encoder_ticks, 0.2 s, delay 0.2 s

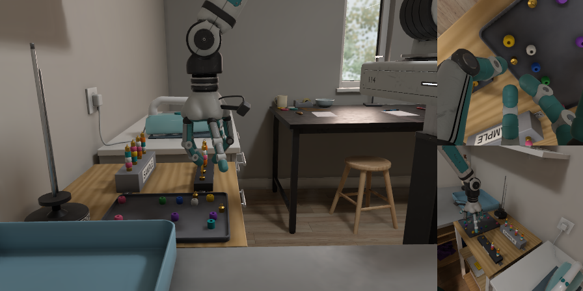R joints 5 36 110 -1 33 4, 558 -41 108, 0 -1 -100, 99 -15 0, 21, tips 0 -18 146, 113 -36 129, 11 15 147, -11 15 146, -113 -37 129. Torso joints 748. Base. Camera 632 669 313, -14 -96 -24, -99 15 -2
2100,2463,3299,2039,2428,2099,21,0,-18,146,113,-36,129,11,15,147,-11,15,146,-113,-37,129,748,0,0,2048

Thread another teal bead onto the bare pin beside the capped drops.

1965,2500,3271,2048,2421,2227,21,0,-18,146,113,-36,129,11,15,147,-11,16,146,-113,-37,129,748,0,0,2048
